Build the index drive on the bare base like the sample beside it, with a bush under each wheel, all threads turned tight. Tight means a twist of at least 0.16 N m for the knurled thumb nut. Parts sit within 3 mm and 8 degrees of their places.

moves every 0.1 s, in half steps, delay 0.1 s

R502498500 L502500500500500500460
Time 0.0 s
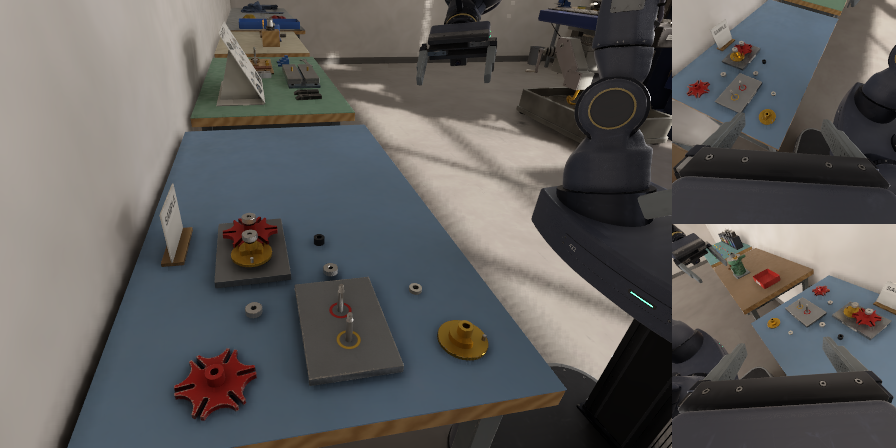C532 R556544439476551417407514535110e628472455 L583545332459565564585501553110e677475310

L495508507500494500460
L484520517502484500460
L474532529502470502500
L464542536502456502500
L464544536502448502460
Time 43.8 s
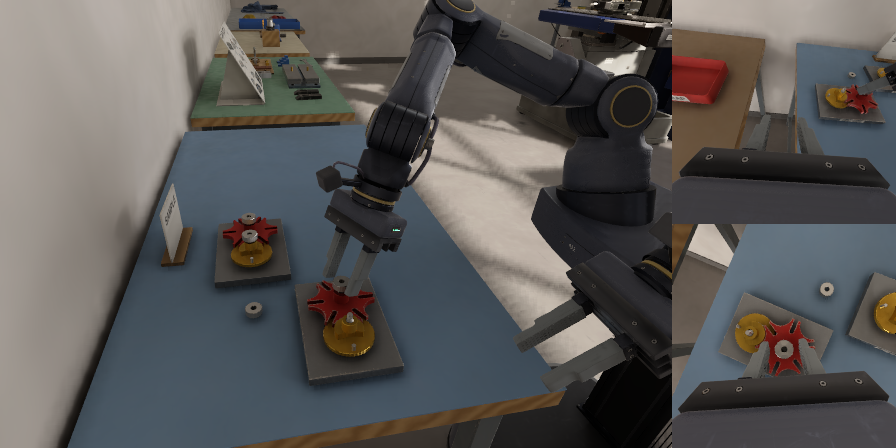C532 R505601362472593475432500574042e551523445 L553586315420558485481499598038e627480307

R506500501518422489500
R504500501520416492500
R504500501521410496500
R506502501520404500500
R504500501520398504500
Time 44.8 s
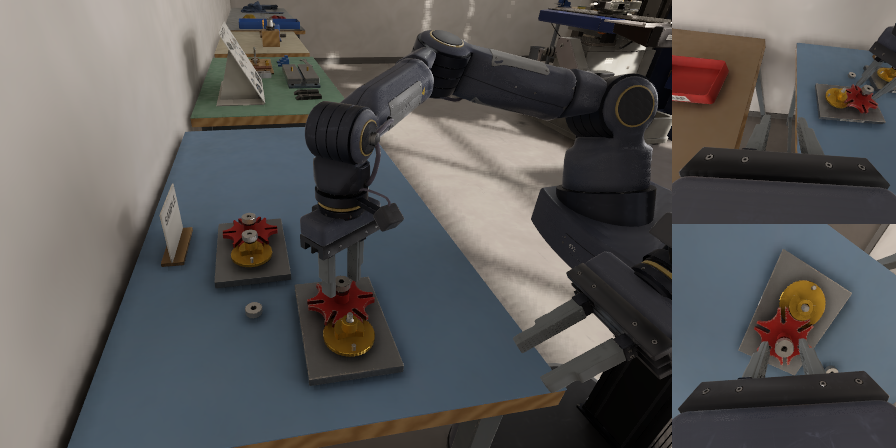C532 R506602363502600498435500424042e546535430 L553586315420558485481499598038e627480307

R502498502502394502500
R502498502500392500500
R500498500500394500500
R502500500500404500500
R502498498500420500500
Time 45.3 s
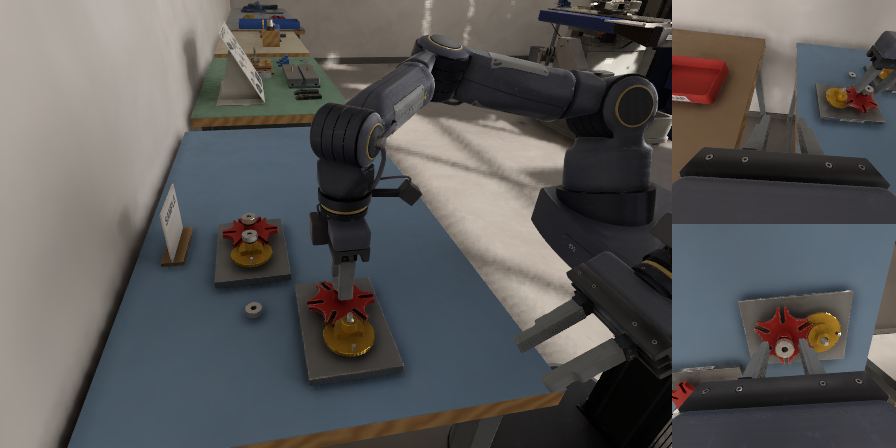C532 R506603363500600500529500404042e546537430 L553586315420558485481499598038e627480307

R502498500500448500500e498514500
hold
hold
hold
hold
R502498500500502500477
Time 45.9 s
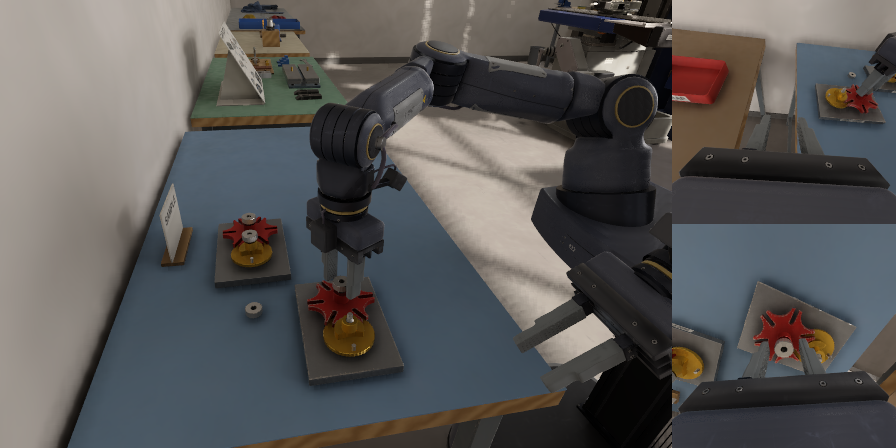C532 R506602362500600500563500423042e546539430 L553586315420558485481499598038e627480307

R500498500500506502500
R500500500500516502500
R502500500500528500500
R502498500500546500500
R502498500500562500500
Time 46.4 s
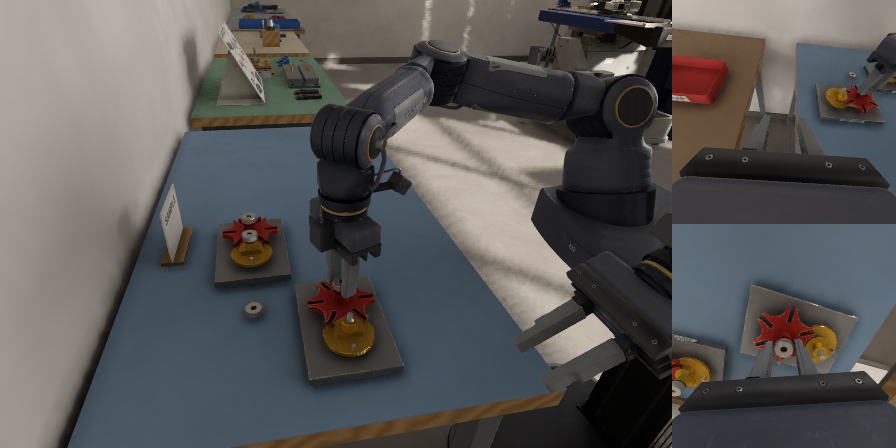C532 R506603362500600500550500413026e546539430 L553586315420558485481499598038e627480307

R502498500500584500500
R502498500500606500500
R502498500500616500500
R502498500500614500500
R502498500500618500500
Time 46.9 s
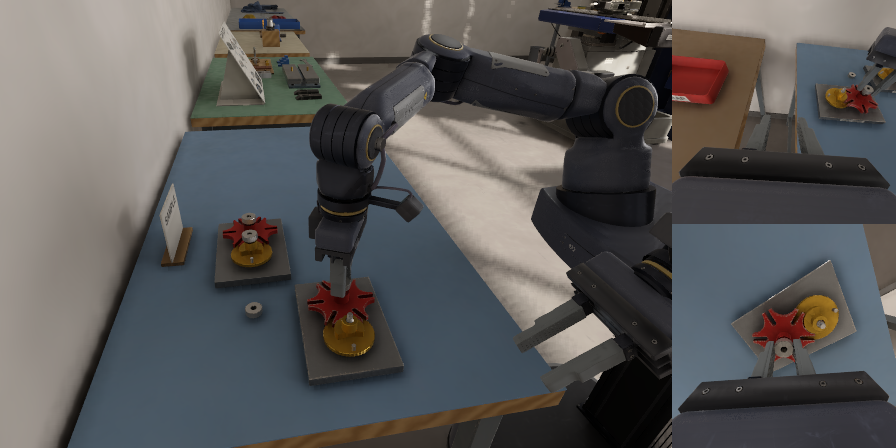C532 R506603362500600500464500407026e546537429 L553586315420558485481499598038e627480307

R502498500500618500500
R502498500500614502500
R502498498500618502500
R502498498500616500500
R500498498498616500500
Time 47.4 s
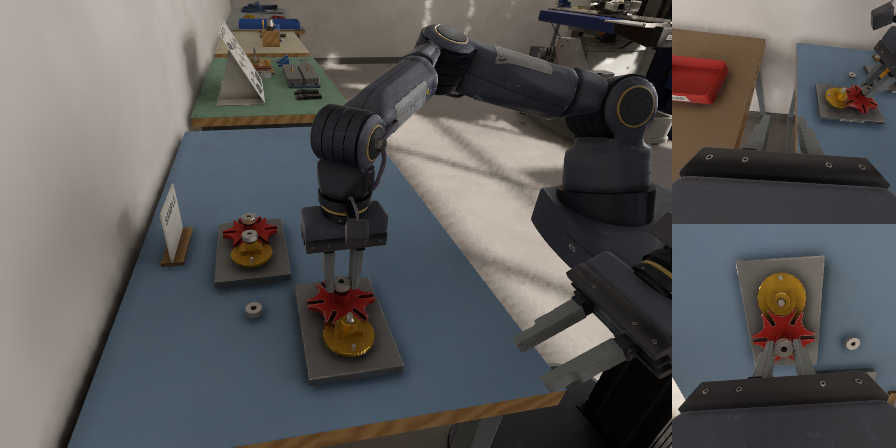C532 R506603363500600500401500489026e547533429 L553586315420558485481499598038e627480307

R500498498498614502500
R500498500500618502500
R500498500500616500500e501496494
R500498500500618502500
R500498500500618502500
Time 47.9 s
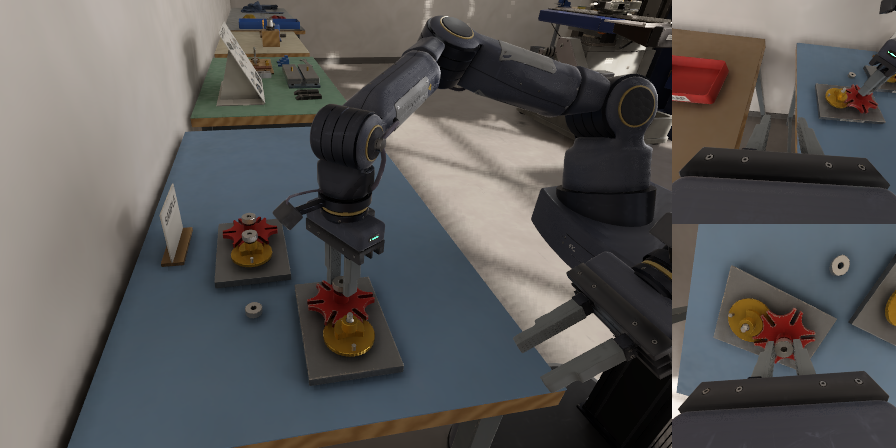C532 R506603362500600500443500582026e548530427 L553586315420558485481499598038e627480307

R500498500500616502500
R500498500500616500500
R500498500500614500500
R500498500500614502500
R500498500500618502500
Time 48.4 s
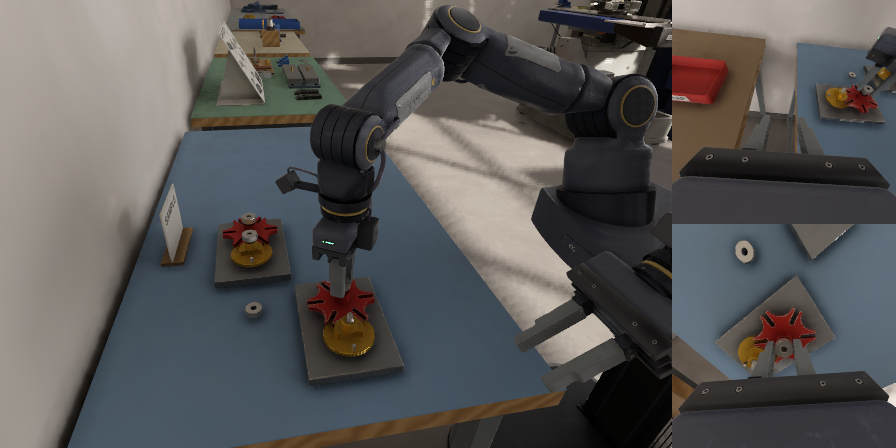C532 R506603362500600500546500589026e549526426 L553586315420558485481499598038e627480307

R500498500500616500500
R500498500500618500500
R500498500500614502500
R500498500500612502500
R500498500500596500500
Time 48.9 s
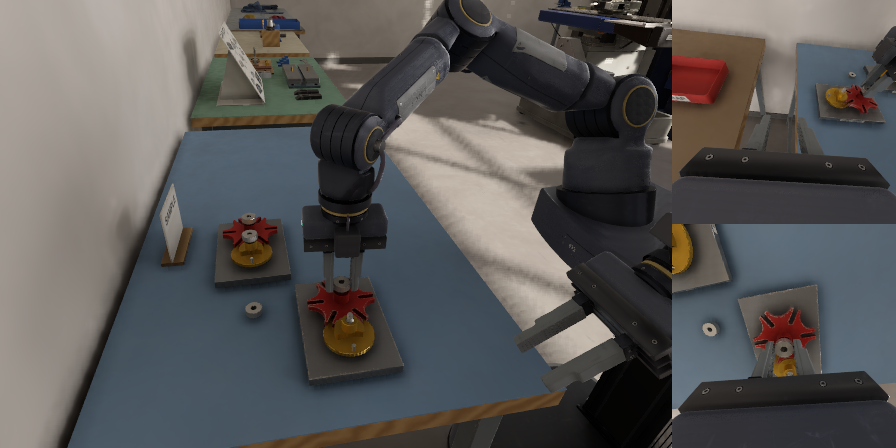C532 R506603362500600500600500501026e551522423 L553586315420558485481499598038e627480307

R502498500500576500500
R502498500500544500500
hold
hold
hold
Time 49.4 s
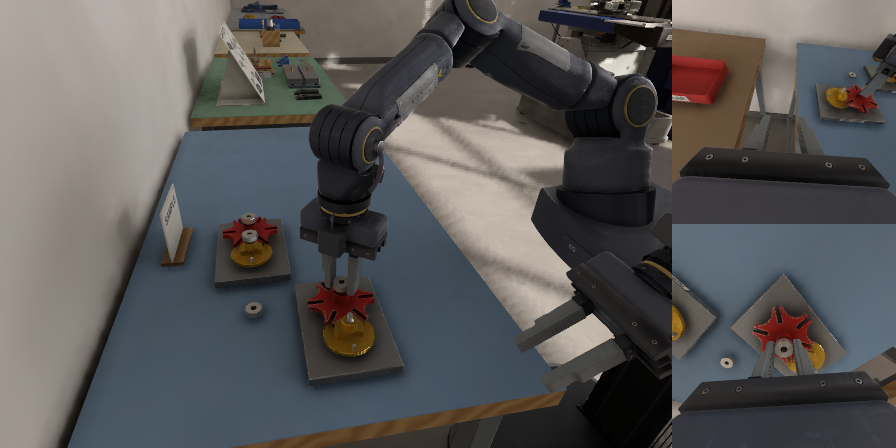C532 R506603362500600501590500456026e552520421 L553586315420558485481499598038e627480307

R502498500500498500510
R502498500500494500500
R502498500500484500500
R502498500500472500500
R502498502500454500500
R502498502500436500500
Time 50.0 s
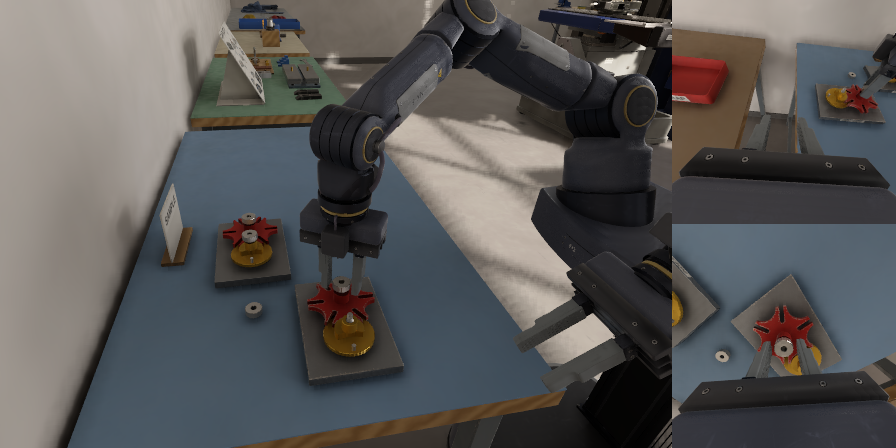C532 R506603362500600501596500472036e552520421 L553586315420558485481499598038e627480307

R502500502500412500500
R502500500500390500500
R502498500500384500500
R502498500500384500500
R502498502500380500500
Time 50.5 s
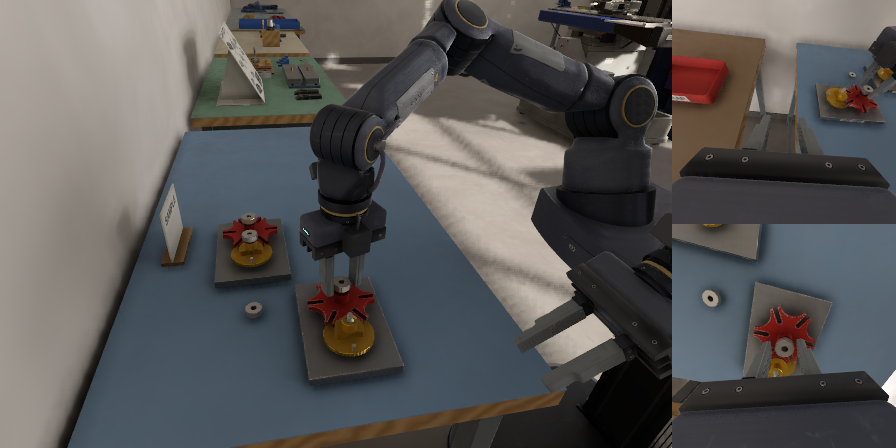C532 R506603362500600501581500559036e550524424 L553586315420558485481499598038e627480307

R502498502500378500500
R502498502500382500500
R502498500500382500500
R500498500500380500500
R500500500500380500500
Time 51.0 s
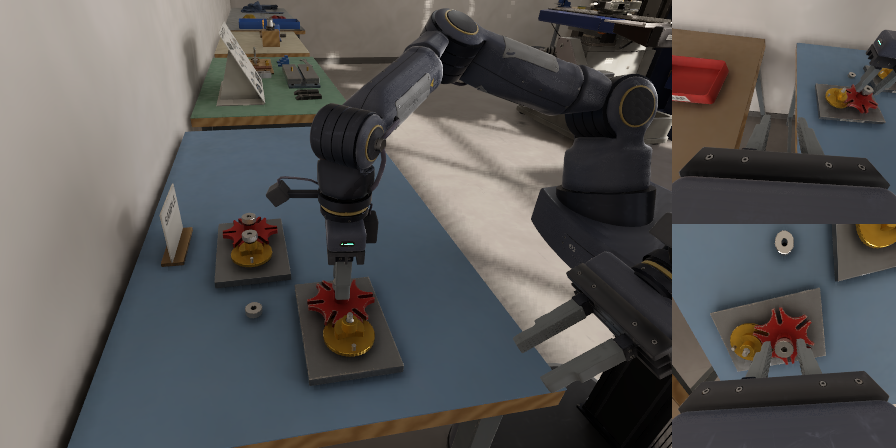C532 R506603362500600500482500598036e549528426 L553586315420558485481499598038e627480307

R502500500500382500500
R502498500500382500500
R502498500500382500500
R502498502500382500500
R502498500500378500500
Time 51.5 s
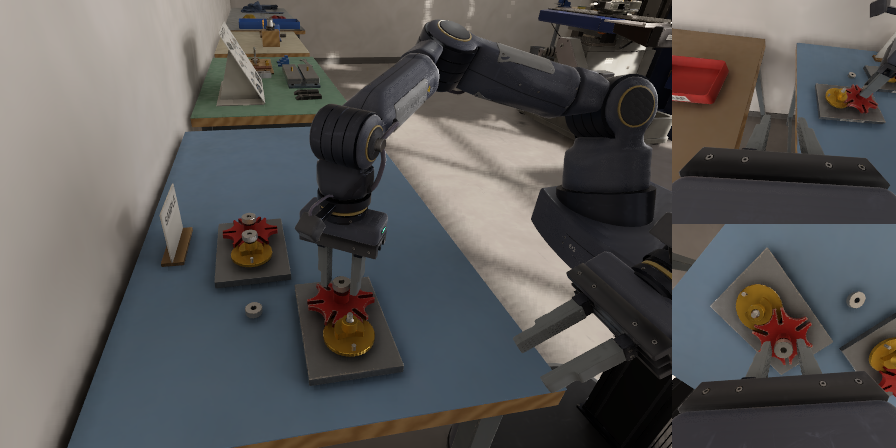C532 R506603362500600500404500527036e547531428 L553586315420558485481499598038e627480307

R502498500500382500500
R502498500500380500500
R502500500500382500500
R502500500500382500500
R502498500500382500500
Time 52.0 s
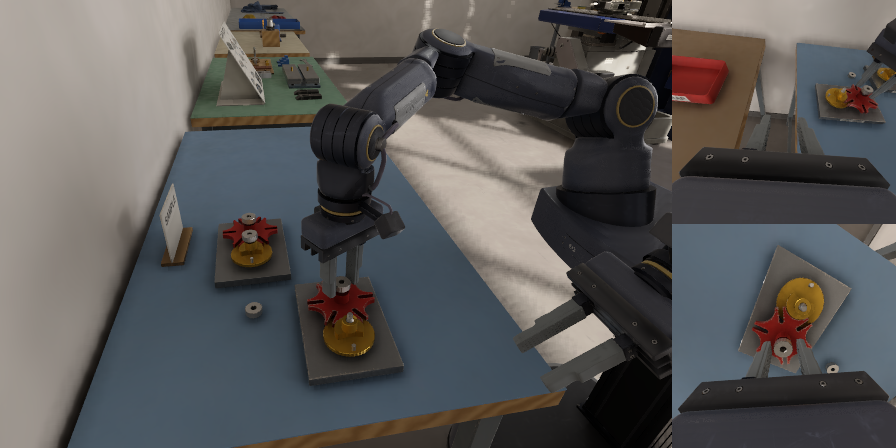C532 R506603362500600500433500426036e547535429 L553586315420558485481499598038e627480307

R502498502500380500500
R502498502502378500500
R502498500500378500500
R502498500500384500500e497520504
R502500502500402500500
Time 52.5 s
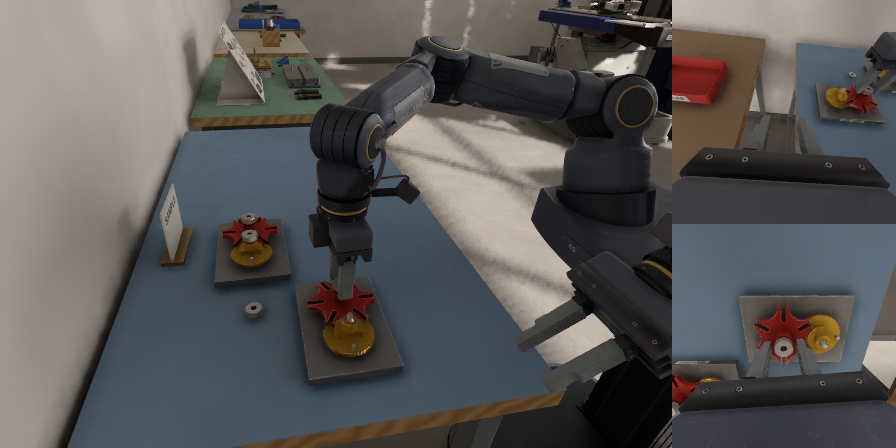C532 R506603362500600500537500407036e546537429 L553586315420558485481499598038e627480307

R502500500500422500500
R502498500500458502500
R502498500500486502500
R502498500500498500500
hold
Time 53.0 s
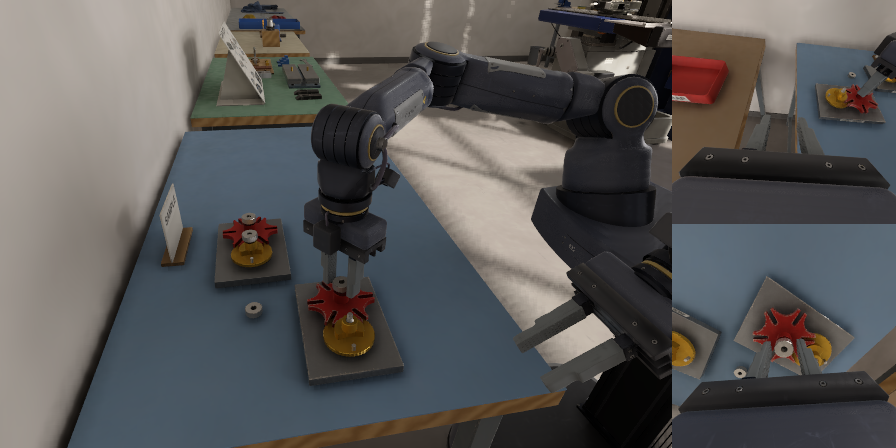C532 R506603362499600500575500434036e546540430 L553586315420558485481499598038e627480307

R502498500500502500483
hold
R502498500500506500500
R502498500500516500500
R502498500500528500500
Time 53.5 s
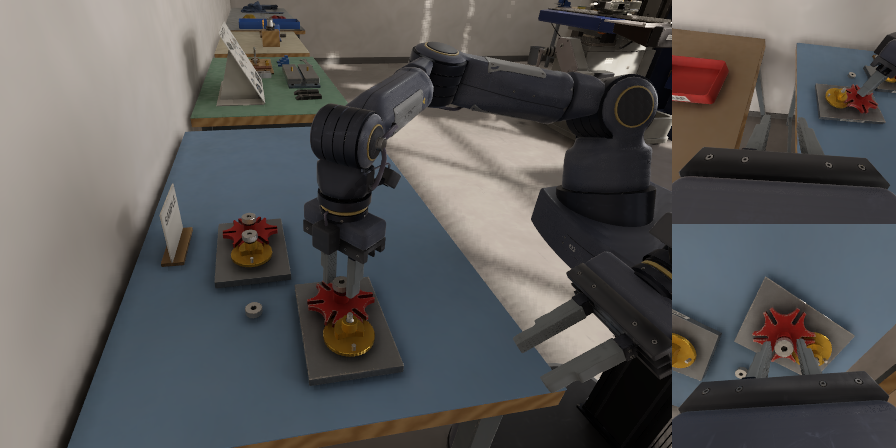C532 R506603362500600500572500431033e546540430 L553586315420558485481499598038e627480307

R502498500500546500500
R502500500500564500500
R502500500500588500500
R502500500500608500500
R502500500500618500500
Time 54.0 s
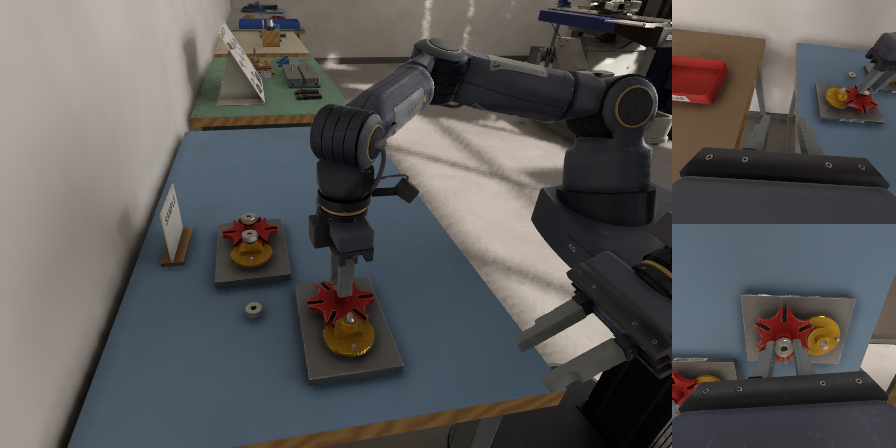C532 R506603362500600500521500402025e546538430 L553586315420558485481499598038e627480307

R502500500500620500500
R502500500500618500500
R502500498500618500500
R502500498500620502500
R502500498500618502500
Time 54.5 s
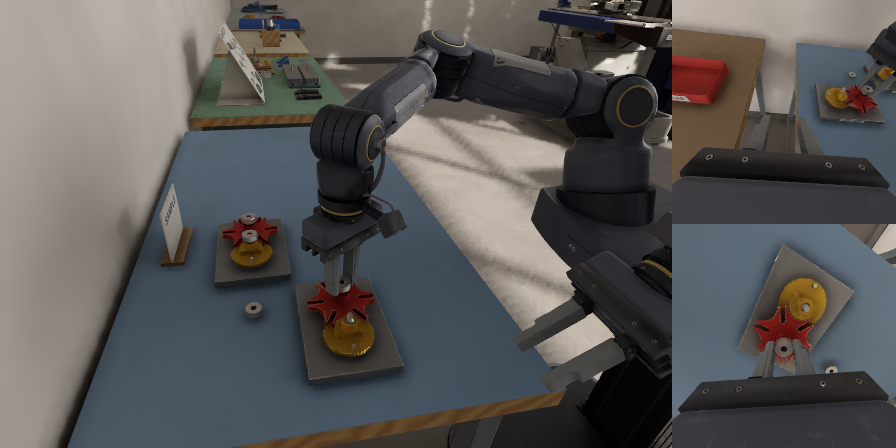C532 R506603363500600500415500448025e547534429 L553586315420558485481499598038e627480307

R502500498500618500500
R502500498500620500500
R502500498500622502500e501496496
R500500498500620502500
R500500498500620500500
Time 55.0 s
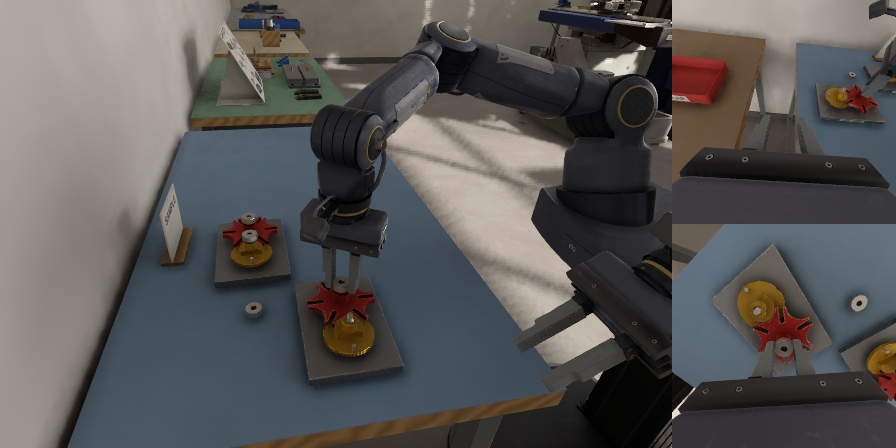C532 R506603363500600501410500543025e547532428 L553586315420558485481499598038e627480307

R500500498500620502500
R500500498500618502500
R500500498500620502500
R500500500500618502500
R500500500500620502500
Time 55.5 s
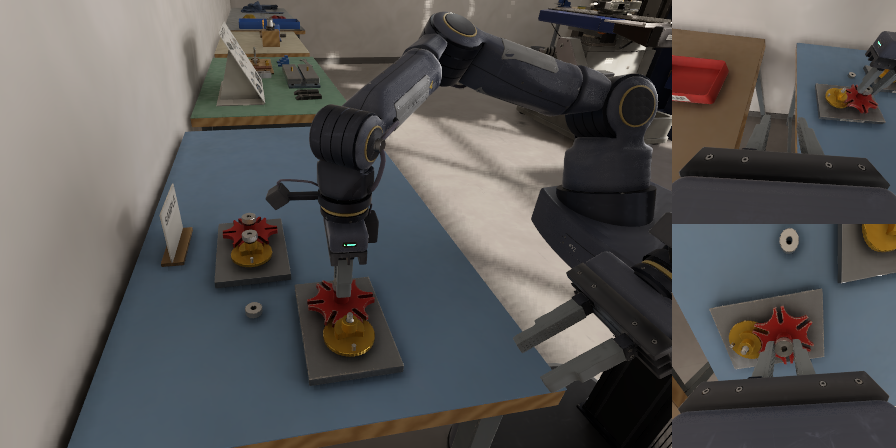C532 R506603362501600500500500600025e548529426 L553586315420558485481499598038e627480307

R500500500500620502500
R500500500500618502500
R500500500500620500500
R500500500500620500500
R500500500500618502500
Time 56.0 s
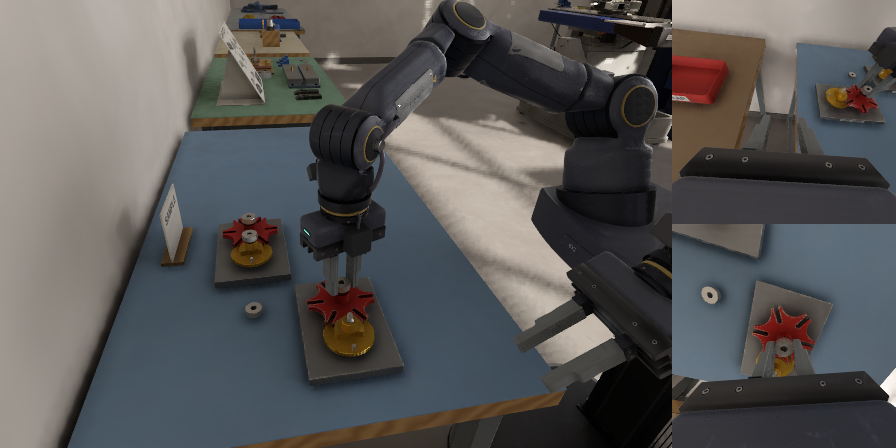C532 R506603362500600500590500544025e550524424 L553586315420558485481499598038e627480307

R500500502500616502500
R502500502500600500500
R502500502500576500500
R502500500500542500500
hold
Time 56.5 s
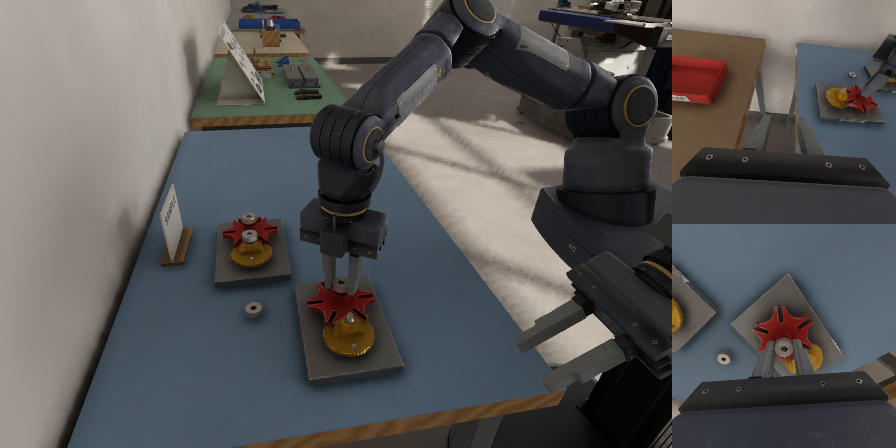C532 R506603362500600500591500459025e552520422 L553586315420558485481499598038e627480307

hold
hold
R502500500500498500510
R502500502500494500500
R502500502500484500500
R502498500500472500500
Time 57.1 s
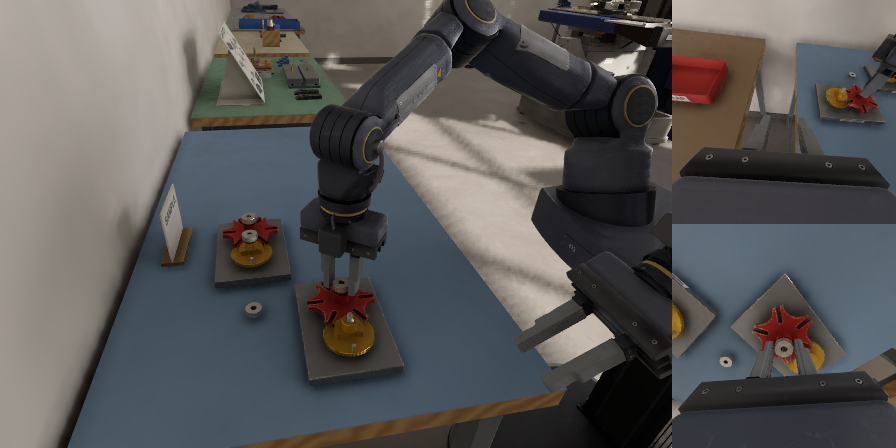C532 R506603362500600500591500459035e552520422 L553586315420558485481499598038e627480307

R502498500500454500500
R502498500500436502500
R502498500500414500500
R502498502502392500500
R502498502500384500500
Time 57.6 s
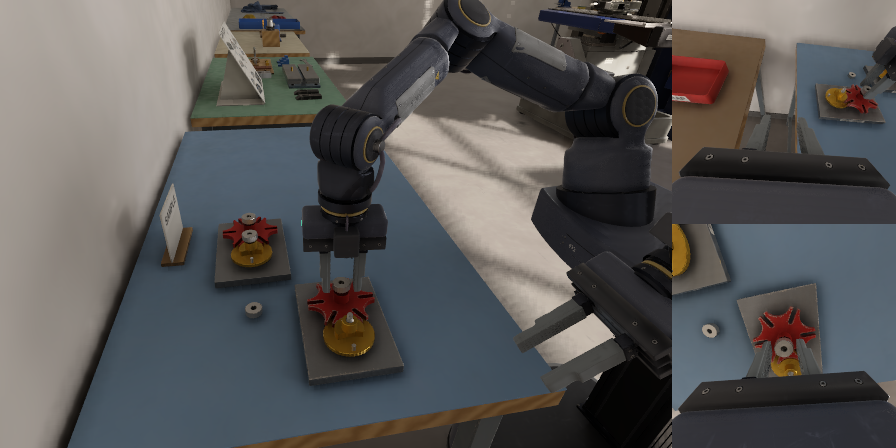C532 R506603362500600500598500519035e551522423 L553586315420558485481499598038e627480307

R502498500500382500500
R502500500500380500500
R502500500500380500500
R502498502500382502500
R502498500500378502500
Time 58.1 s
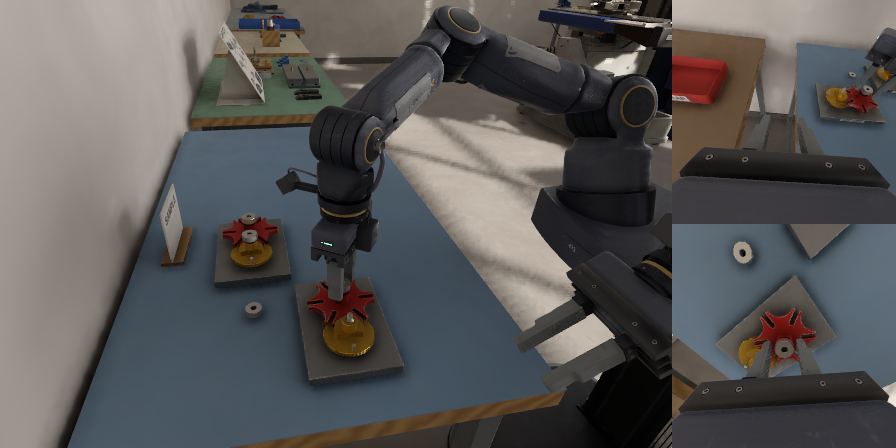C532 R506603362500600500527500596035e549527425 L553586315420558485481499598038e627480307

R502498500500380500500
R500498500500382500500
R502498502500382500500
R502498500500380500500
R502500500500378500500
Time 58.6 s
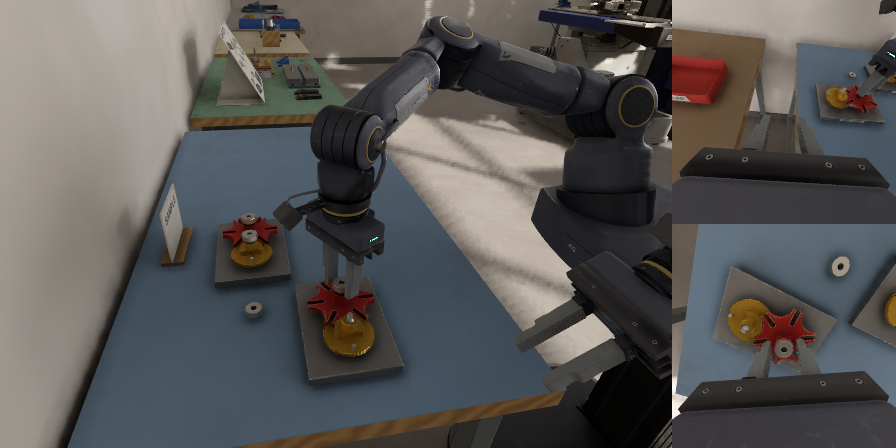C532 R506603362500600500425500566035e548530427 L553586315420558485481499598038e627480307

R502500500500382500500
R502498500500378500500
R502498500500382500500
R502498502500382500500
R502498500500380500500
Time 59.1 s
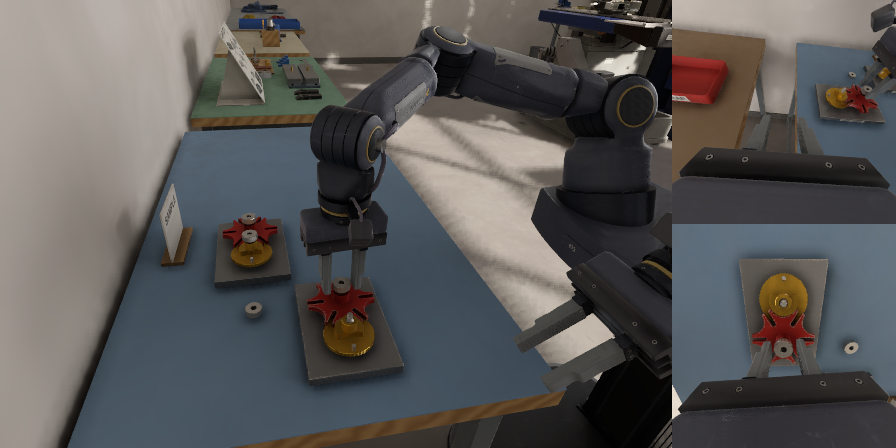C532 R506603362500600500408500462035e547534429 L553586315420558485481499598038e627480307

R502500500500382500500
R502500500500380500500
R502498502500380500500
R502498502500382500500
R502498500500380500500
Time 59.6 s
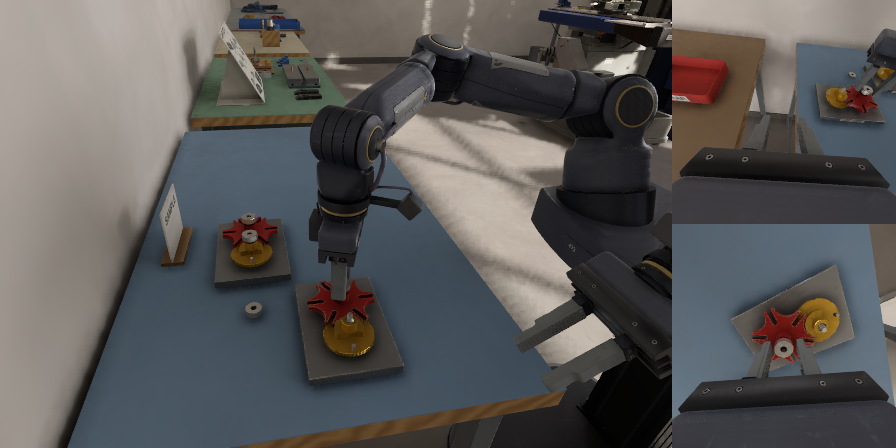C532 R506603362500600500493500400035e546537429 L553586315420558485481499598038e627480307

R502498500502382500500e498518500
R502498500500402500500
R502500500500424500500
R502500500500458502500
hold
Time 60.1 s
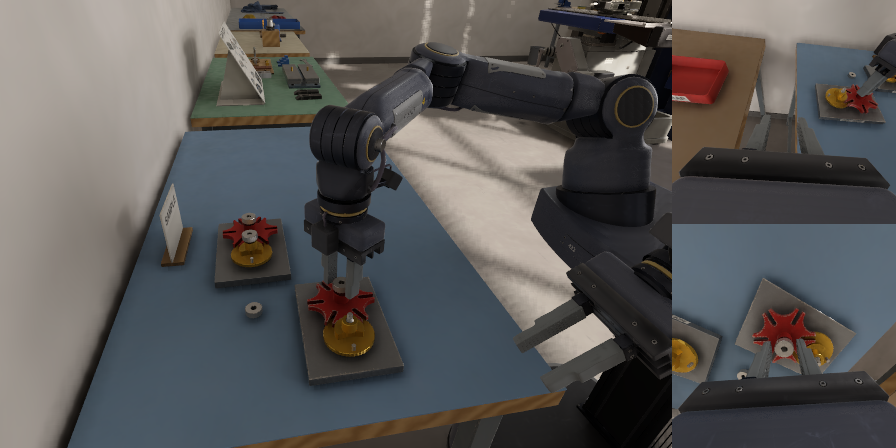C532 R506603362500600500573500432035e546540430 L553586315420558485481499598038e627480307

R502498500500498500500
hold
hold
R500498502500502500484
R500498502500506500500
R502498500500516500500
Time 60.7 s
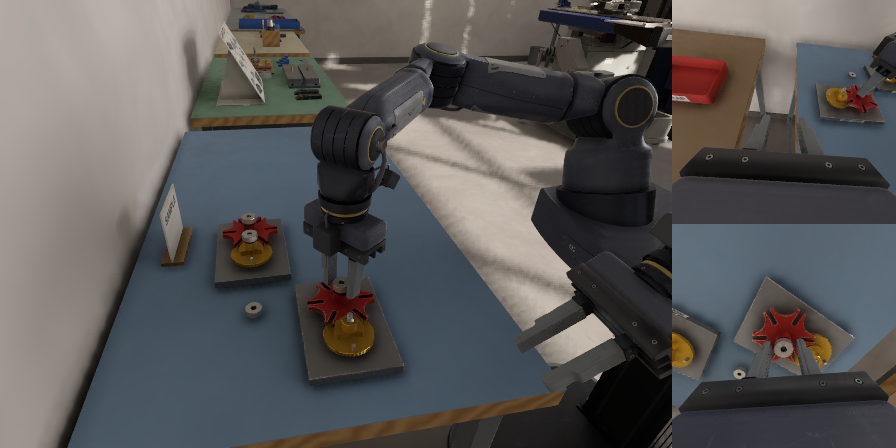C532 R506603362500600500575500433035e546540430 L553586315420558485481499598038e627480307

R502498500500528500500
R502498500500546500500
R502498500500564500500
R502498500500588502500
R502498500500606502500
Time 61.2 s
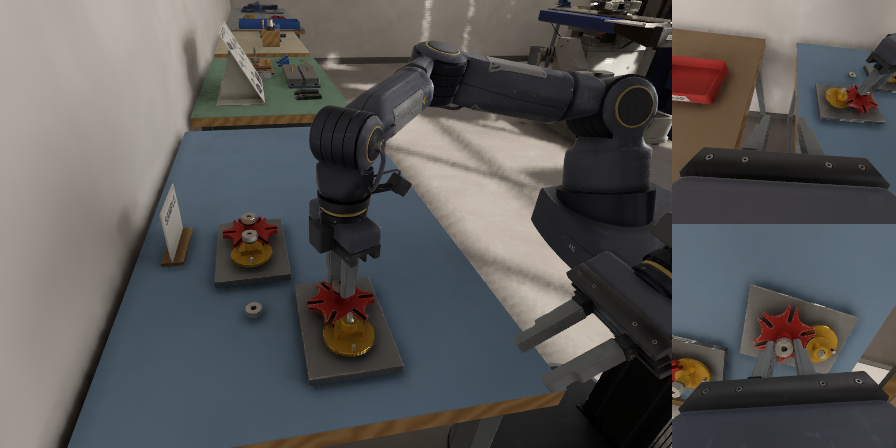C532 R506603362500600500547500412026e546539429 L553586315420558485481499598038e627480307

R502498500500616500504
R502498500500618500500
R502498498500618500500
R502498498500618500500
R502498498500620502500
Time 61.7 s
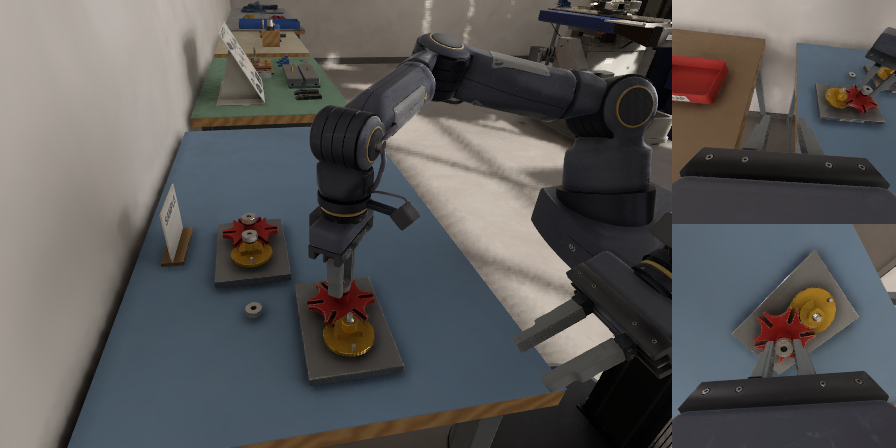C532 R506603363500600501446500416026e546536429 L553586315420558485481499598038e627480307

R500498498500620502500
R500498498498618502500e499498496
R500498498498622502500
R500498498498622502500
R500500498500618502500
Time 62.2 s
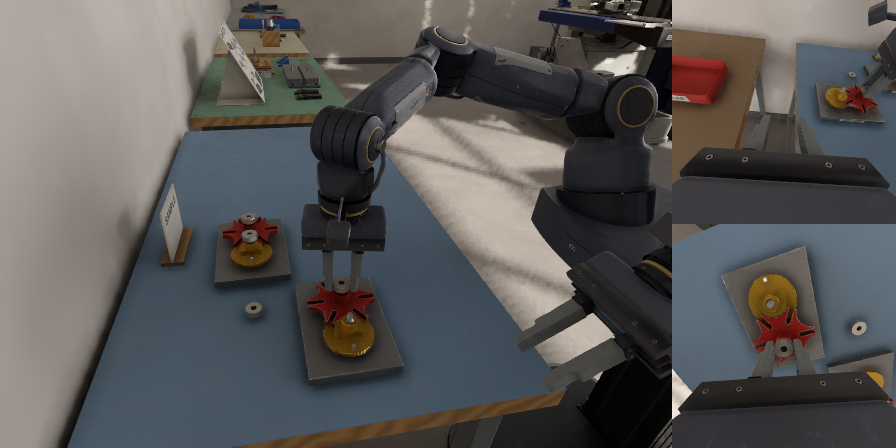C532 R506603363500600501401500512026e547534428 L553586315420558485481499598038e627480307

R498500498500620502500
R498498498500618502500
R498498498500620502500
R498498498500618502500
R498498500500620502500
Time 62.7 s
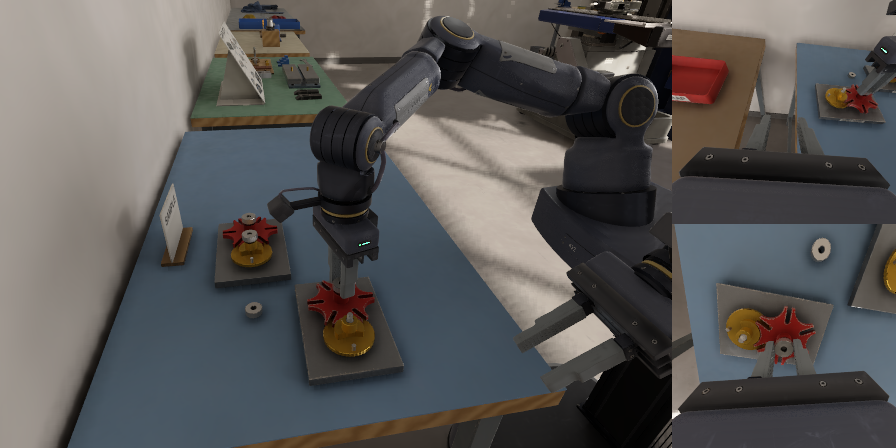C532 R506603362500600501467499594026e548530427 L553586315420558485481499598038e627480307

R498498500500620502500
R498498500500620502500
R498498500500620502500
R498500500500618502500
R498500500500618502500
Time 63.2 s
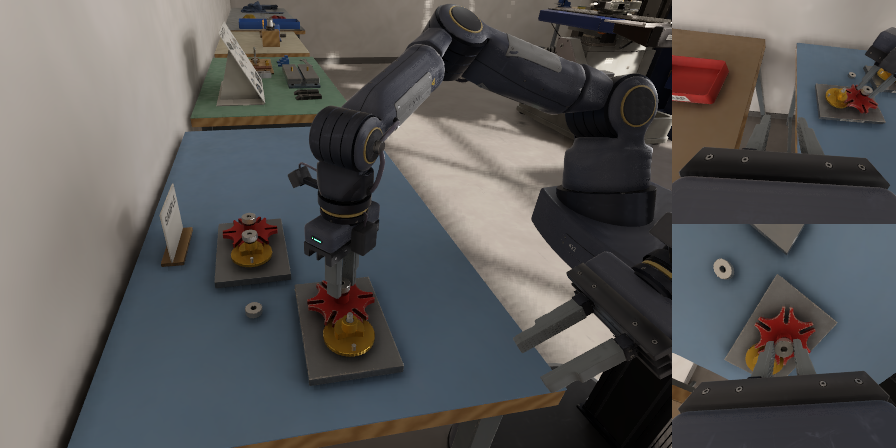C532 R506603362501600500570499571026e549526425 L553586315420558485481499598038e627480307

R500500500500622502500
R500500500500616502500
R500500500500600500500
R500498500500576500500
R500498500500542502500
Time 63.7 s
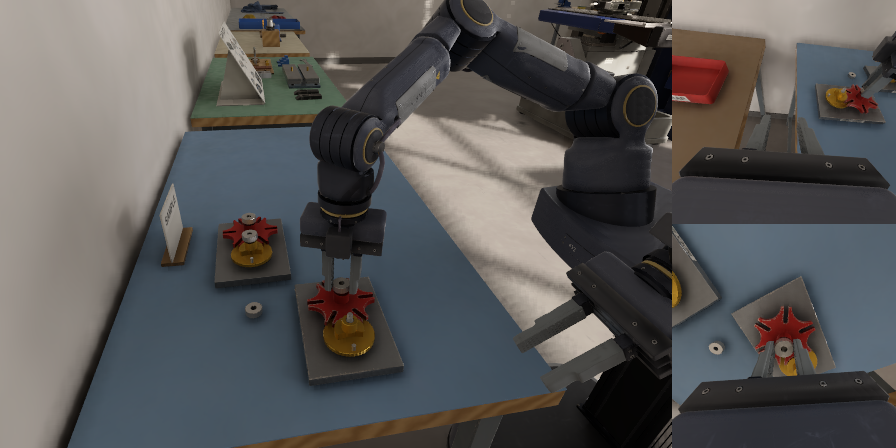C532 R506603362500600500597500474026e551521422 L553586315420558485481499598038e627480307

R500498500500516502500
hold
hold
R500498500500496500510
R500498500500492500509
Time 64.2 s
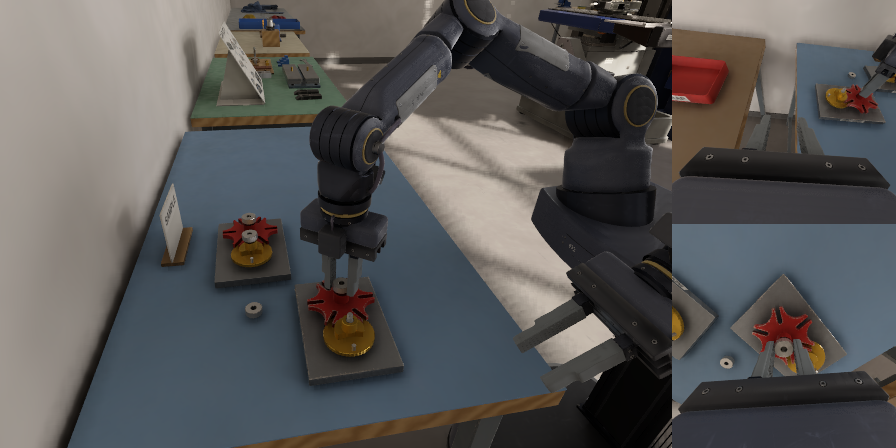C532 R506603362500600500590500456026e552521422 L553586315420558485481499598038e627480307

R500498500500484502500
R502500502500472502500
R502500502500454500500
R502498502500436500500
R502498500500412500500
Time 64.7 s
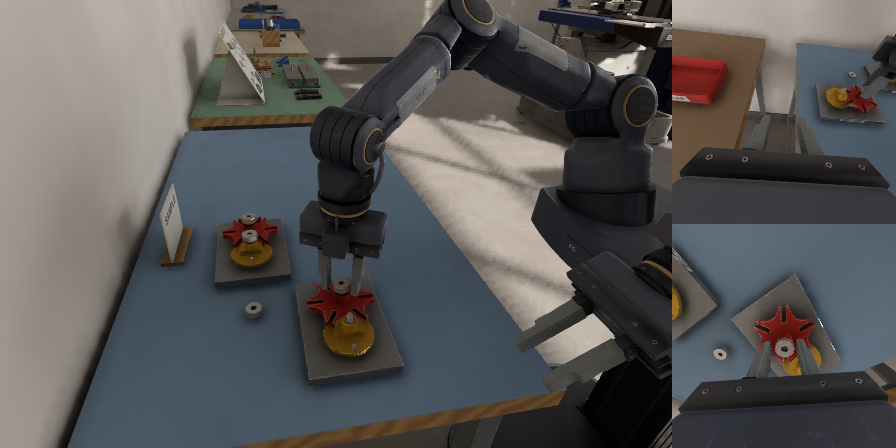C532 R506603362500600500597500477035e551521422 L553586315420558485481499598038e627480307

R502498500502392500500
R502498500502382500500
R502498500500382500500
R502500500500380500500
R502500500500380500500
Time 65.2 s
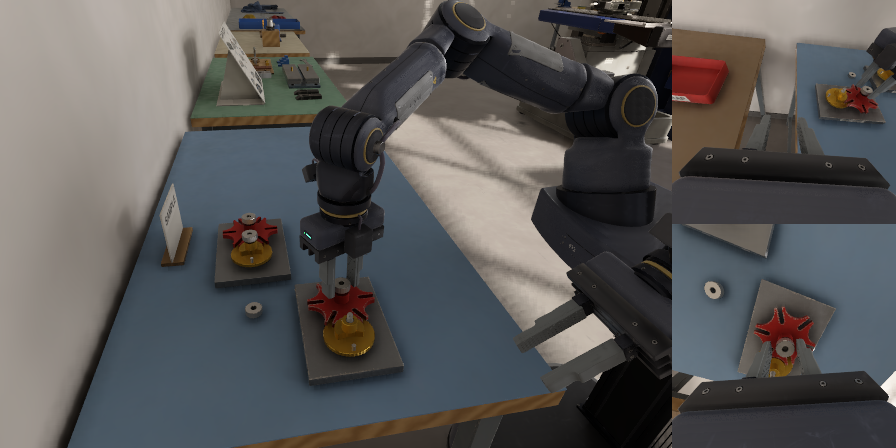C532 R506603362500600500574500567035e550525424 L553586315420558485481499598038e627480307

R502498502500380500500
R502498502500378500500
R502498500500382500500
R502498500500380500500
R502498500500380500500
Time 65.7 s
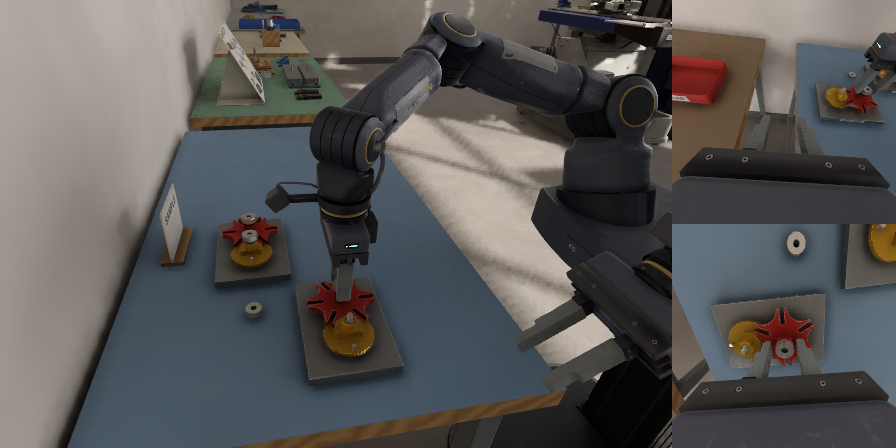C532 R506603362500600500472500596035e548529426 L553586315420558485481499598038e627480307

R502500500500380500500
R502500500500380500500
R502498500500382500500
R502498502500380500500
R502498502500380500500
